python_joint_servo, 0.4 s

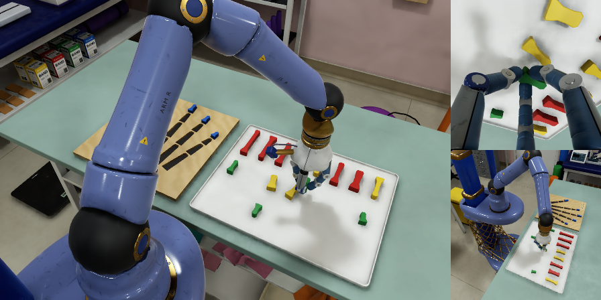R joints -10 43 -45 107 41 47 -56, 472 -184 59, 0 0 -100, 100 -1 0, 11, tips 0 -14 146, 12 7 147, -12 7 147. Torso joints 500. Base. Camera -113 -287 741, 62 34 -71, 48 -88 -1
arm.servo_j([-0.171, 0.751, -0.781, 1.868, 0.712, 0.824, -0.975])
arm.gripper.move(0.011)
arm.move_thumb(0.000, -0.014, 0.146)
arm.move_index(0.012, 0.007, 0.147)
arm.move_middle(-0.012, 0.007, 0.147)
torso.move(0.500)
base.move(0.000, 0.000, 0.000)

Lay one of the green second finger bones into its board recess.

arm.servo_j([-0.445, 0.740, -0.820, 1.893, 0.731, 0.838, -0.707])
arm.gripper.move(0.000)
arm.move_thumb(0.000, -0.011, 0.145)
arm.move_index(0.006, 0.004, 0.145)
arm.move_middle(-0.006, 0.004, 0.145)
